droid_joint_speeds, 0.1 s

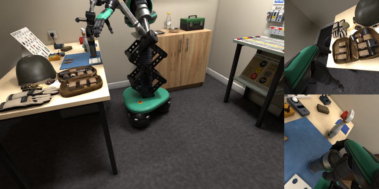R joints 114 1 -112 88 93 -103 157, 454 8 913, 0 1 -100, 26 -97 -1, 66, tips 15 6 124, 23 87 125, 6 87 126, -10 40 65, -21 39 59. L joints 3 47 49 134 45 -114 26, 346 479 1030, 0 1 -100, -85 -53 -1, 96, tips 15 12 123, 21 -106 124, 4 -106 125, -12 -107 122, -28 -104 102. Torso joints 229. Base. Camera 377 1552 1207, -19 -84 -51, -97 25 -5

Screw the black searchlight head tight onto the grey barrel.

[0.22, 0.45, -0.10, 0.93, -0.97, 0.70, -1.28, 0.31, 0.000, 0.000, 0.000, 0.000, 0.000, 0.000, 0.000, 0.000, 0.000, 0.000, 0.000, 0.000, 0.000, 0.000, 0.000, 0.00, 0.00, -0.01, -0.02, -0.01, 0.01, 0.00, 0.00, 0.000, 0.000, 0.000, 0.000, 0.000, 0.000, 0.000, 0.000, 0.000, 0.000, 0.000, 0.000, 0.000, 0.000, 0.000, 0.000, 0.000, 0.000, 0.00]
